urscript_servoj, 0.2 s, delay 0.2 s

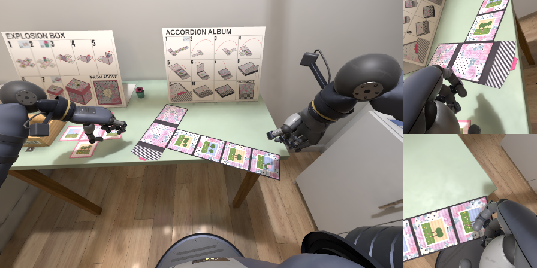R joints 100 84 -82 139 -80 89 -44, 353 -246 127, 3 69 -73, 24 -71 -66, 27, tips 16 18 107, 16 76 107, 6 44 74, -10 40 66, -22 39 60. L joints 44 48 -26 103 86 -88 -33, 504 231 56, 0 0 -100, -33 94 0, 27, tips 16 -18 107, 16 -76 107, 6 -44 74, -10 -40 67, -22 -39 60. Torso joints 561. Head -10 50. Camera 126 -13 468, 64 -11 -76, -17 -99 0
servoj([1.7385, 1.4626, -1.4318, 2.4252, -1.3963, 1.5603, -0.7618]) # right
rq_move(183) # right
set_thumb([0.016, 0.018, 0.107]) # right
set_index([0.016, 0.076, 0.107]) # right
set_middle([0.006, 0.044, 0.074]) # right
set_ring([-0.010, 0.040, 0.066]) # right
set_little([-0.022, 0.039, 0.060]) # right
servoj([0.7615, 0.8403, -0.4603, 1.8041, 1.5094, -1.5437, -0.5828]) # left
rq_move(183) # left
set_thumb([0.016, -0.018, 0.107]) # left
set_index([0.016, -0.076, 0.107]) # left
set_middle([0.006, -0.044, 0.074]) # left
set_ring([-0.010, -0.040, 0.067]) # left
set_little([-0.022, -0.039, 0.060]) # left
set_torso([0.561])
set_head([-0.1689, 0.8696])

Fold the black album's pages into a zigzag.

servoj([1.6319, 1.7788, -1.5019, 2.4271, -1.3784, 1.4353, -0.8200]) # right
set_thumb([0.016, 0.018, 0.106]) # right
set_index([0.016, 0.076, 0.108]) # right
set_middle([0.006, 0.044, 0.075]) # right
set_ring([-0.010, 0.040, 0.067]) # right
set_little([-0.021, 0.039, 0.060]) # right
servoj([0.9683, 0.5727, -0.6194, 1.5186, 1.4745, -1.6231, -0.7937]) # left
rq_move(182) # left
set_middle([0.006, -0.043, 0.074]) # left
set_little([-0.021, -0.039, 0.060]) # left
